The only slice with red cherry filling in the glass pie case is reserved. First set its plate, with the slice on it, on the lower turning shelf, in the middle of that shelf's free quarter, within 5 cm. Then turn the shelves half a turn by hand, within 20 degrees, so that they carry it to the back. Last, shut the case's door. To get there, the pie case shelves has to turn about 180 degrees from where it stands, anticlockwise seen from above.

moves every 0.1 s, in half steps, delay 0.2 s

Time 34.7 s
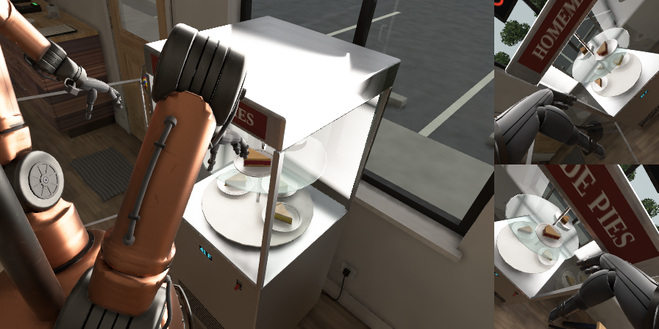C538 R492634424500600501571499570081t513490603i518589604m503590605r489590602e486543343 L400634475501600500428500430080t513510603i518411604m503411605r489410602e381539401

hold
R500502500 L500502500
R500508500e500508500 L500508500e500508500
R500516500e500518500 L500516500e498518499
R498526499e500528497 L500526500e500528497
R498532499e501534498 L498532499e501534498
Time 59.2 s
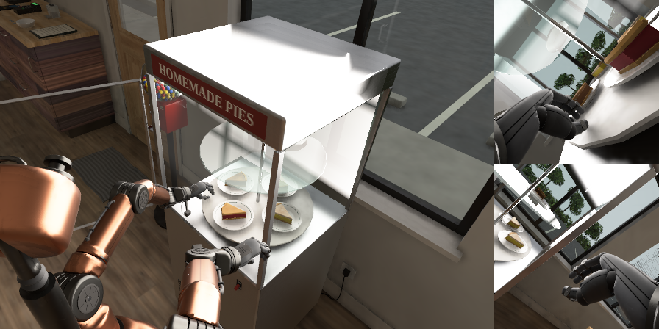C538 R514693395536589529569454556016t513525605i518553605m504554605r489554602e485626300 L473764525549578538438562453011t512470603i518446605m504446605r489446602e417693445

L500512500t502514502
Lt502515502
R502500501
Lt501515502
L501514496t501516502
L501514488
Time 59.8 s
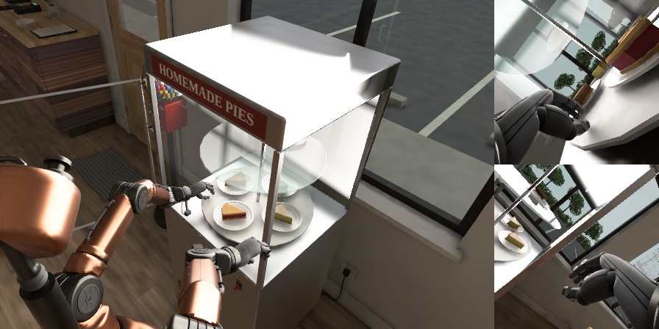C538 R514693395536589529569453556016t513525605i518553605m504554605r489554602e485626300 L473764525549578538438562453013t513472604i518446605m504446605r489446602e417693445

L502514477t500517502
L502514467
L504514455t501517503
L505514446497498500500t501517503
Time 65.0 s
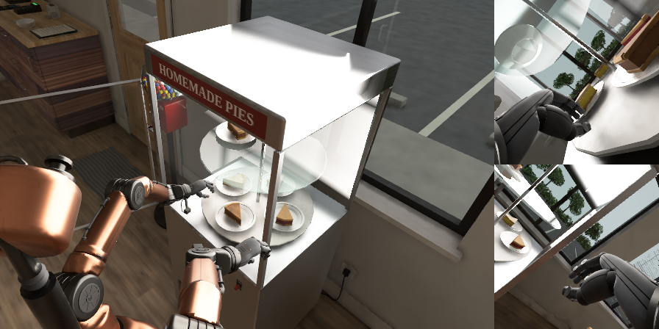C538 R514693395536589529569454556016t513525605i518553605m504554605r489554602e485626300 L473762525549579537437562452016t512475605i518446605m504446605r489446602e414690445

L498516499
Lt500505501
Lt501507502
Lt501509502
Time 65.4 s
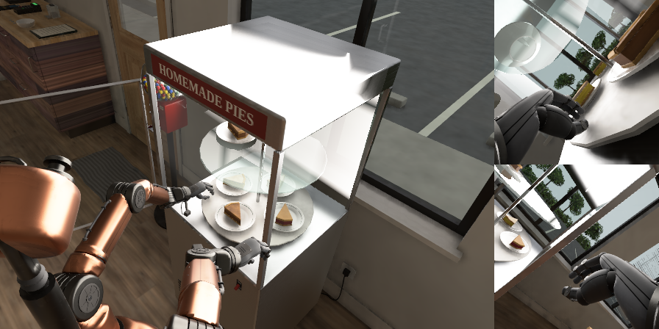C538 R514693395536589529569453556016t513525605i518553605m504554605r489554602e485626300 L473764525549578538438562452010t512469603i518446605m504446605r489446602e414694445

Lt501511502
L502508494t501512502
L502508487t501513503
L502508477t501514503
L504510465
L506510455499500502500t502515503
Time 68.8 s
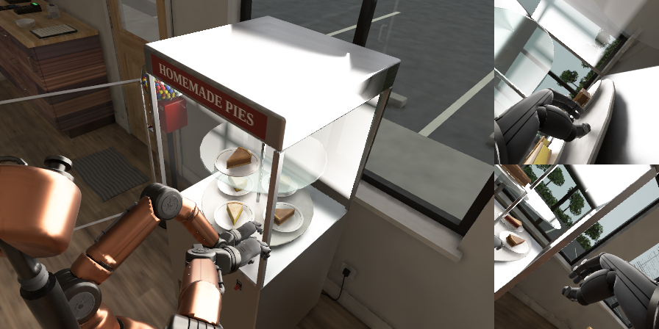C538 R514693395536589529569454556016t513525605i518553605m504554605r489554602e485626300 L524762470547578541441562448019t512479605i518446605m504446605r489446602e446679429

L419456502t499488499
L400468503499498502500t499483499
L395472504499498502500t499485499
L395474504499498502500
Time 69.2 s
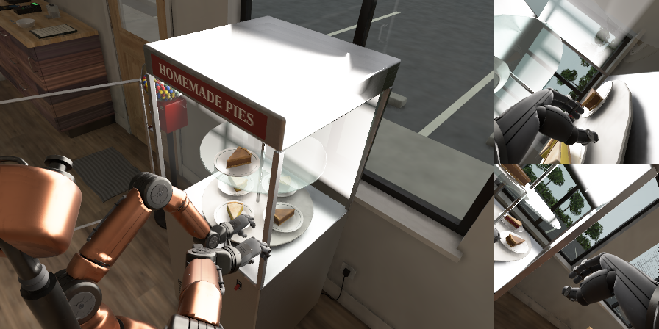C538 R514693395536589529569454556016t513525605i518553605m504554605r489554602e485626300 L514753470546579541441561447031t514490606i518446605m504446605r489446602e437668429

L396474502499498502500
L396474502498498503500t500499499
L396474502
L395474504499496502500
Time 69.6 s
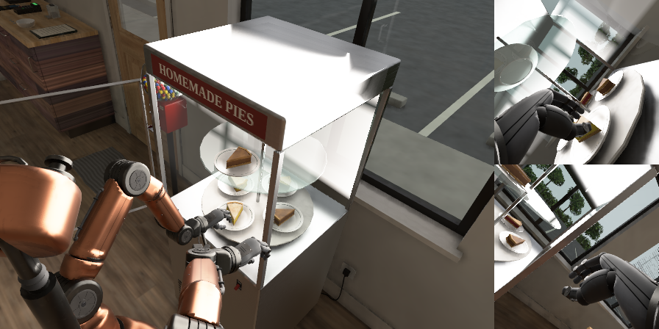C538 R514693395536589529569454556016t513525605i518553605m504554605r489554602e485626300 L491747470544580541441560446016t513476605i518446605m504446605r489446602e423658429

L396474505
L396474505497498500500
L396474502497498500500
L407476500499498502500
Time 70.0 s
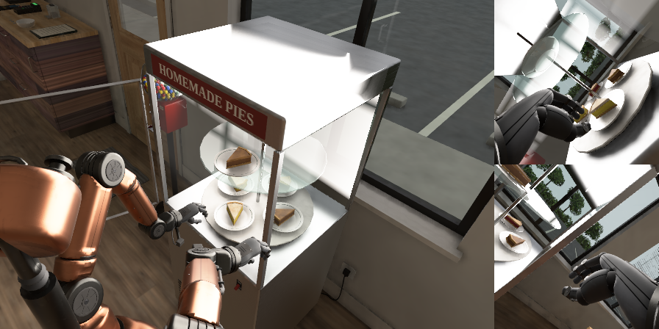C538 R514693395536589529569454556016t513525605i518553605m504554605r489554602e485626300 L468742471542581541442559444016t513475604i518446605m504446605r489446602e407649426

L429482502
L456488502499500502500
hold
L497500500
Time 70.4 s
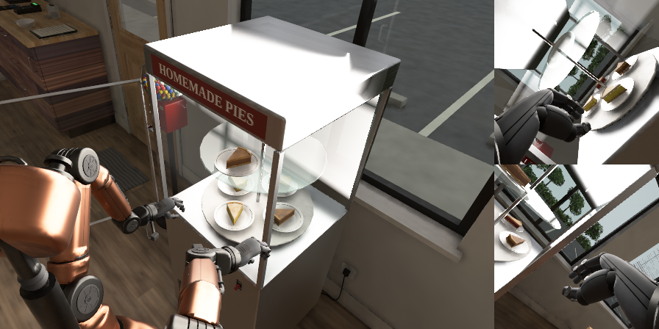C538 R514693395536589529569454556016t513525605i518553605m504554605r489554602e485626300 L448737472541581541442558443016t513475604i518446605m504446605r489446602e395643420

hold
hold
R500498500 L500498500
R500494500e503494500 L500492500e503492500
R500486500e503486500 L500486500e503486500
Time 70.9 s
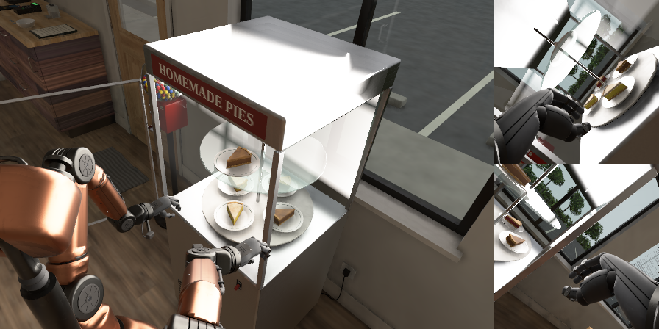C538 R514693395536589529569454556016t513525605i518553605m504554605r489554602e485626300 L446736472541582540442557443016t513475604i518446605m504446605r489446602e393643419

R501480498e500478500 L500480500e502480501
R498474499e500474500 L500474500e500474503
R498468499e500468500 L500468500e500468500
R500464500e500464500 L501462498e500464500
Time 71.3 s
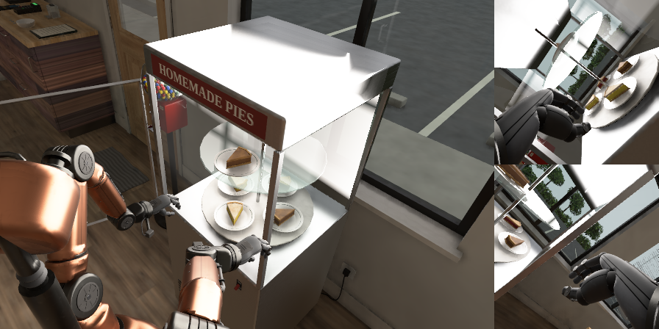C538 R515691395536589529569454556016t513525605i518553605m504554605r489554602e485623300 L446733472541582540442557443016t513475604i518446605m504446605r489446602e394640419

R500456500e498460499 L501456498e500458497
R500450500e498458496 L500452500e498454493
R500452500e498460496 L500452500e498454493
R500456500e500460497 L500454500e498458496
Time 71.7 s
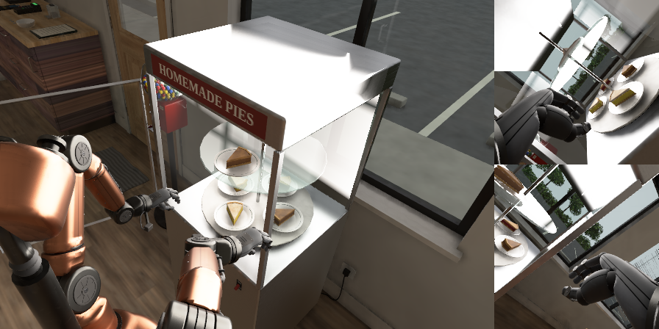C538 R514682395536589529569454556016t513525605i518553605m504554605r489554602e485615299 L446725472541582540442557443016t513475604i518446605m504446605r489446602e394632419

R500458500e500460500 L500460500e500460500
R500460500e500460500 L498462499e500462503
R500460500e500460500 L498460499e500460500
R498460499e500460500 L500458500e500460500
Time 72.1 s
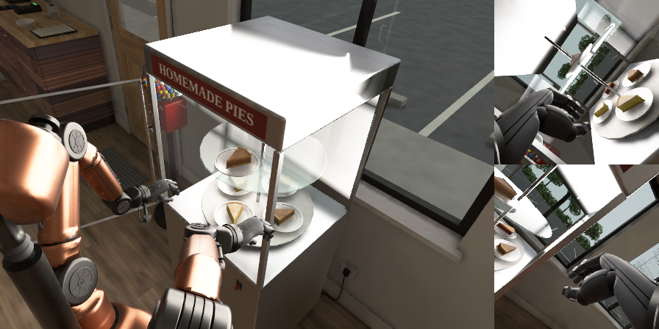C538 R514672395536589529569454556016t513525605i518553605m504554605r489554602e485607299 L446715472541582540442557443016t513475604i518446605m504446605r489446602e393622418

R498458499e498460499 L501458498e500460500
R500460500e500460500 L500460500e500460500
R500462500e502460501 L500462500e500462503
R501460498e500460500 L500460500e500460500
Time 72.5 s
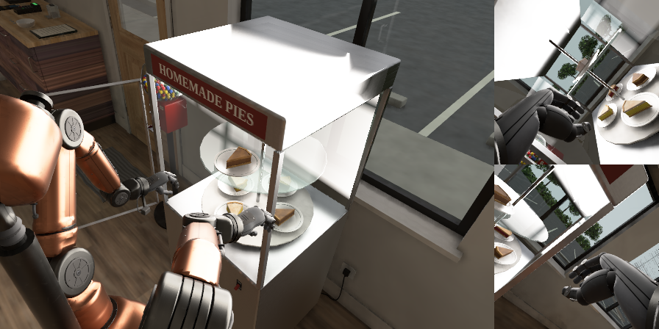C538 R514663395536589529569454556016t513525605i518553605m504554605r489554602e485598299 L446706472541582540442557443016t513475604i518446605m504446605r489446602e393613418

R500460500e500460500 L500460500e500460500
R500460500e500460500 L498460499e500460500
R500462500e500460500 L500460500e502460501
R500460500e500460500 L500460500e502460501
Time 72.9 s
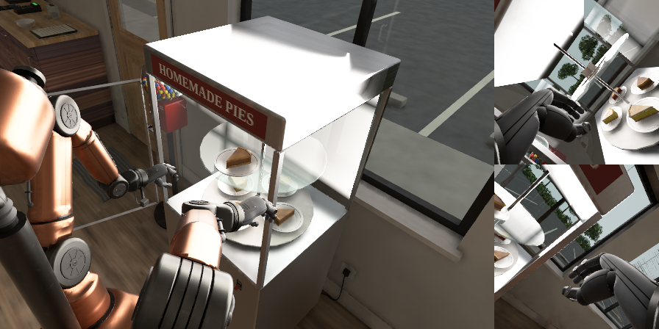C538 R514655395536589529569453556016t513525605i518553605m504554605r489554602e485589299 L446698472541582540442557443016t513475604i518446605m504446605r489446602e393605418

R500460500e500460500 L500462500e500462503
R500460500e500460500 L500462500e499462502
R498460499e500460500 L500460500e500460500
R498458499e500460497 L500456500e500458497
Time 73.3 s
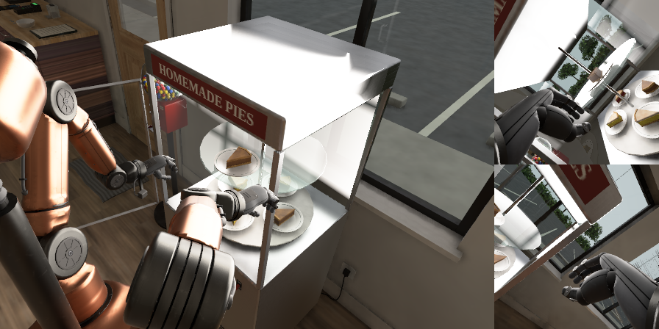C538 R514646395536589529569454556016t513525605i518553605m504554605r489554602e485580299 L446689472541582540442557443016t513475604i518446605m504446605r489446602e393596418

R501458498e500460497 L501456498e500458497
R501458498e500460500 L500458497e500460500
R500460500e502458501 L498460499e500460503
R500458500e500458500 L500458500e499458502
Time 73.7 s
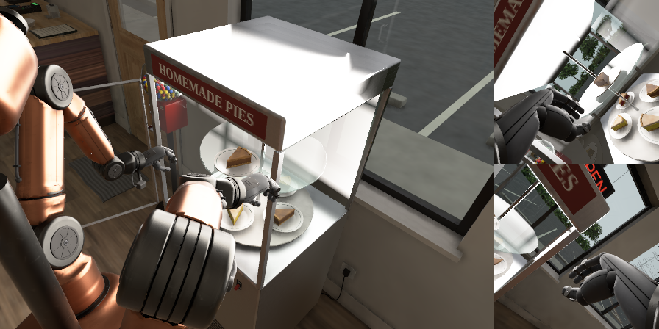C538 R514637395536589529569454556016t513525605i518553605m504554605r489554602e485572298 L446680472541582540442557443016t513475604i518446605m504446605r489446602e393587418

R500460500e500458500 L500460500e502460501
R500458500e500460500 L500458500e500460500
R500460500e500460500 L500460500e500460500
R500458500e500460500 L500458500e500460500
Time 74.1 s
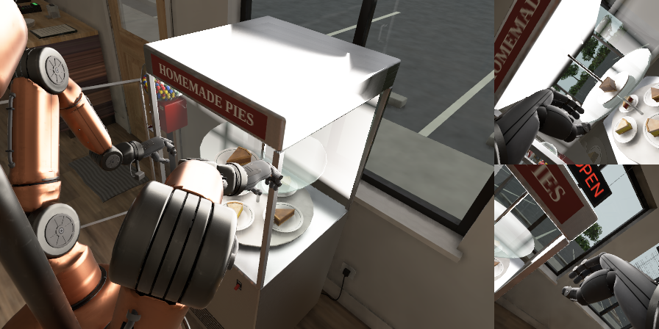C538 R514628395536589529569453556016t513525605i518553605m504554605r489554602e485562299 L446671472541582540442557443016t513475604i518446605m504446605r489446602e393578418

R498462499e500460500 L500462500e500460503
R500460500e500460500 L500460500e500460503
R500458500e501460498 L500458500e498458499
R500458500e501460498 L498458499e498458499
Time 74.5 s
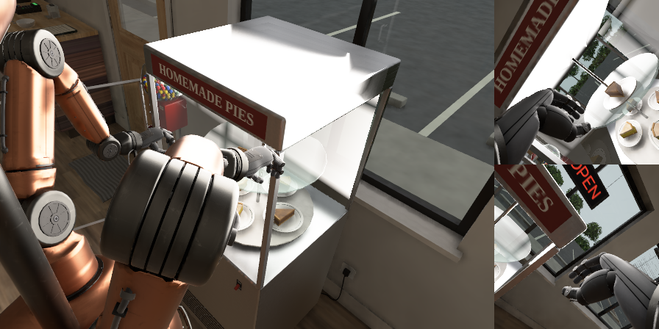C538 R514620395536589529569454556016t513525605i518553605m504554605r489554602e485554299 L446662472541582540442557443016t513475604i518446605m504446605r489446602e393569418

R501458498e498460499 L498458499e500458500
R498458499e498460499 L501460498e500460500
R498460499e500460500 L501460498e502460501
R500462500e502460501 L500460500e502460501
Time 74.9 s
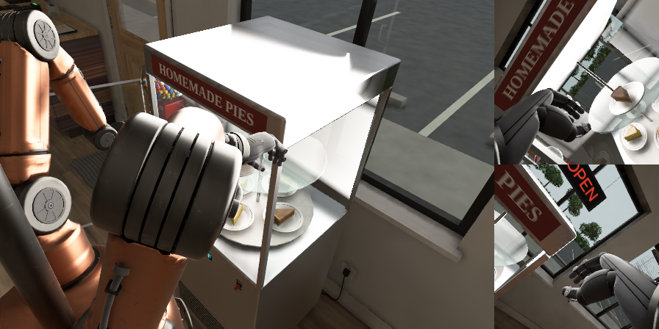C538 R515611395536589529569454556016t513525605i518553605m504554605r489554602e485545299 L446653472541582540442557443016t513475604i518446605m504446605r489446602e393560418

R500460500e502460501 L500460500e500460500
R500460500e500460500 L500460500e500460500
R500462500e500460500 L498462499e500462503
R498468499e502460504 L500468500e502466507
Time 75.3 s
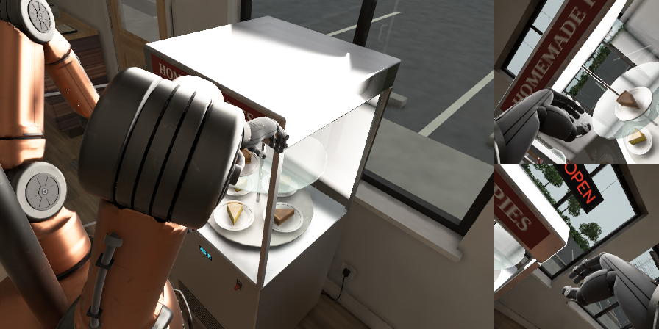C538 R514602395536589529569454556016t513525605i518553605m504554605r489554602e485536299 L446645472541582540442557443016t513475604i518446605m504446605r489446602e393552418

R500474500e504464505 L500474500e504472511
R500480500e502474504 L500480500e502478507
R500488500e500486500 L500488500e500488500
hold
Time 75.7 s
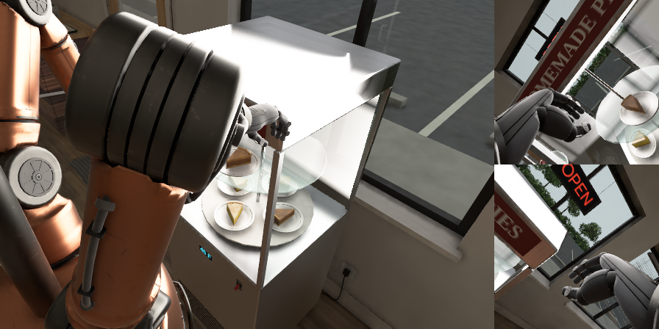C538 R514595395536589529569453556016t513525605i518553605m504554605r489554602e485527300 L446638472541582540442557443016t513475604i518446605m504446605r489446602e394544419

hold
L500496500
R500488500e500490497 L500488500e500490500
R500474500e501474498 L500474500e500474500
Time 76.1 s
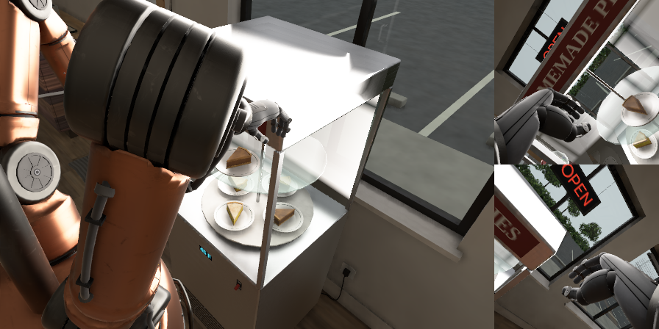C538 R514594395536589529569454556016t513525605i518553605m504554605r489554602e485526300 L446636472541582540442557443016t513475604i518446605m504446605r489446602e394543420

R501460498e500462497 L501458498e500460497
R500450497e496458495 L500448497e498452493
R498448499e496458495 L498448499e496452492
R500454500e500460497 L498454499e498456496
